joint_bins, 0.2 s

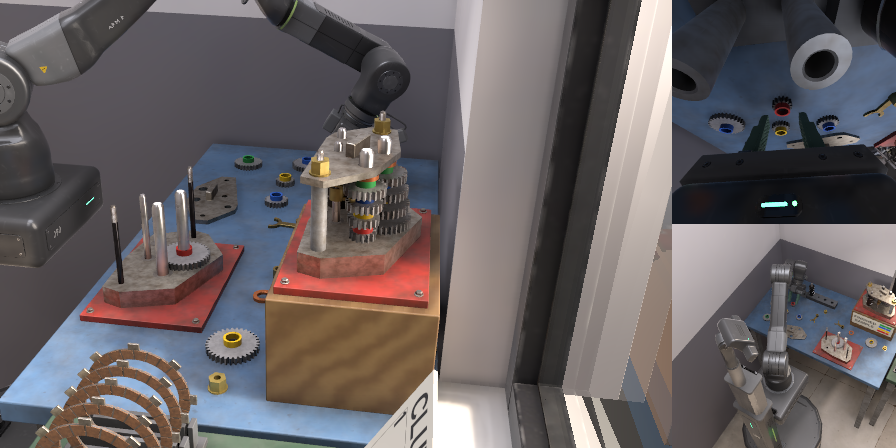R joints -24 65 53 12 90 22, 576 209 41, -50 0 -87, -1 -100 0, 42. Torso joints 472. Base. Camera 748 -1104 566, -10 90 -44, 99 12 3

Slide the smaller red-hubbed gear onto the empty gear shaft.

128 130 129 128 126 127 97 128 128 128 128
